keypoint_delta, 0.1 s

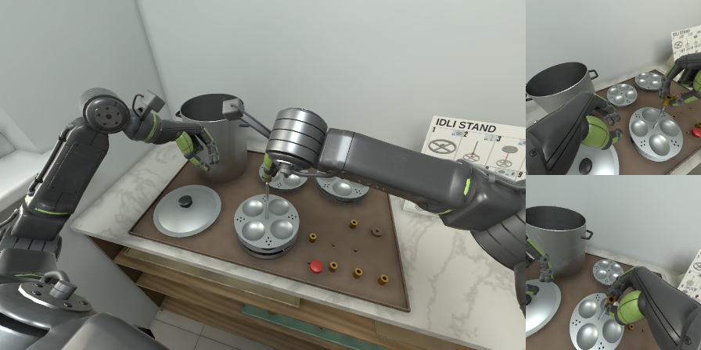R 13 336 366, -32 94 15, 43 0 90, 10, tips 15 35 124, 24 60 125, 6 59 125, -10 42 56, -22 42 51. L -128 339 407, 46 87 -19, -39 1 -92, 12, tips 15 -33 124, 24 -60 125, 7 -60 125, -10 -40 66, -22 -39 59. Base. Camera 1438, 0 68 73, 100 0 0

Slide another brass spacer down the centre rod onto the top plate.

R500503500504500508495500490t501509497i499494498m500494498r500499501l500500500 L500500500498500496502500504t500500500i500500500m500500500r500500499l500500500 B500500500
